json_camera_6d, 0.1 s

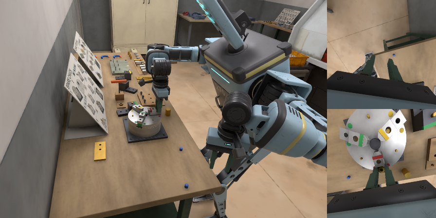R -25 -3 1037, -8 85 53, -29 -53 80, 18. L 172 173 654, -7 84 53, -97 -18 16, 36. Base. Camera 661, 8 -85 -53
{"right": {"position": [-0.025, -0.003, 1.037], "rotation": [-0.954, 0.086, -0.288, -0.289, -0.525, 0.800], "gripper": 0.018}, "left": {"position": [0.172, 0.173, 0.654], "rotation": [-0.229, 0.506, -0.832, -0.971, -0.181, 0.157], "gripper": 0.036}, "base": [0.000, 0.000, 0.000]}

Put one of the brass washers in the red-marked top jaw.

{"right": {"position": [-0.025, -0.003, 1.037], "rotation": [-0.954, 0.086, -0.288, -0.289, -0.526, 0.800], "gripper": 0.028}, "left": {"position": [0.172, 0.173, 0.654], "rotation": [-0.229, 0.506, -0.832, -0.971, -0.181, 0.157], "gripper": 0.036}, "base": [0.000, 0.000, 0.000]}
